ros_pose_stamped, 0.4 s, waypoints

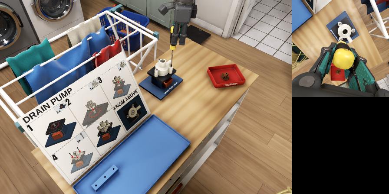R 752 -276 281, 2 -1 -100, 54 -84 2, 30. Camera 418 387 817, 37 -51 -78, -80 -60 0
pose: {position: {x: 0.7523, y: -0.2758, z: 0.2807}, orientation: {x: 0.960, y: 0.280, z: 0.009, w: 0.008}}
gripper: {position: 0.0304}

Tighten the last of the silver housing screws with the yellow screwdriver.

pose: {position: {x: 0.7486, y: -0.2664, z: 0.2773}, orientation: {x: 0.999, y: -0.041, z: 0.002, w: 0.000}}
gripper: {position: 0.0220}
